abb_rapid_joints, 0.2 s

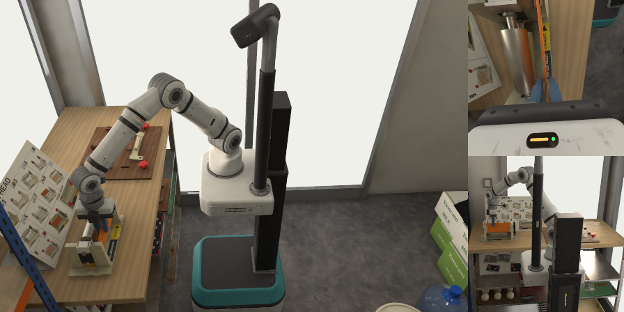R joints -43 34 90 0 56 132, 488 394 133, -1 0 -100, -100 -2 1, 13. Torso joints 556. Base. Camera 84 1231 1099, -4 -78 -62, -100 4 1
MoveAbsJ [-42.6,34.4,90.0,0.1,56.1,131.5], vmax, fine, tool0;
g_MoveTo 12.8;
Set_torso [555.9];
Set_base [0.0,0.0,0.0];

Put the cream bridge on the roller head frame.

MoveAbsJ [-42.6,33.9,89.8,0.1,56.8,131.5], vmax, fine, tool0;
Set_base [-0.1,0.0,0.0];
